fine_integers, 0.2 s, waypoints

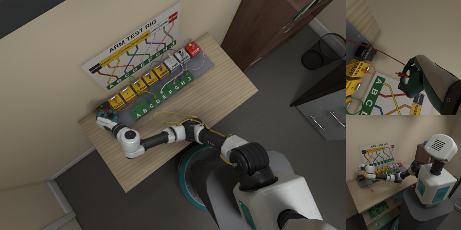R 483 -565 227, -13 -90 -42, 99 -13 -1, 1, tips 18 35 106, 19 57 107, 6 45 63, -10 43 56, -22 42 51. Base. Camera 265 -286 1096, -7 -18 -98, -95 31 1
48275,-56510,22722,16330,14404,-10626,85,1776,3534,10601,1931,5720,10744,629,4519,6267,-1037,4282,5582,-2201,4176,5051,0,0,0

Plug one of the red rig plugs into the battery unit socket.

51924,-60278,17756,16167,14569,-9727,0,1884,4617,10019,2093,4814,10239,632,4444,6241,-1058,4308,5572,-2131,4094,5121,-3,-10,5
